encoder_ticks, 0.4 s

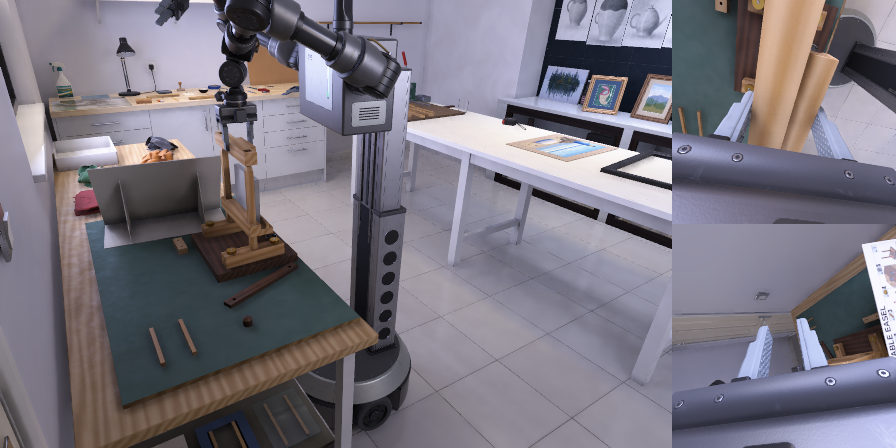R joints 118 60 -68 104 -69 19 -9, 554 -283 715, 60 62 -51, -1 -63 -78, 30. L joints 119 5 -112 118 -60 16 -62, 413 42 370, 0 -1 -100, -100 -9 0, 62. Torso joints 918. Base. Camera 712 1338 736, -39 -81 -43, -90 43 1
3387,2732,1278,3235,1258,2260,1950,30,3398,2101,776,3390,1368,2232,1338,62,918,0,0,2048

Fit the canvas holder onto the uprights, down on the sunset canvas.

3387,2732,1278,3235,1258,2260,1951,30,3383,2097,768,3389,1370,2215,1337,52,919,0,0,2048
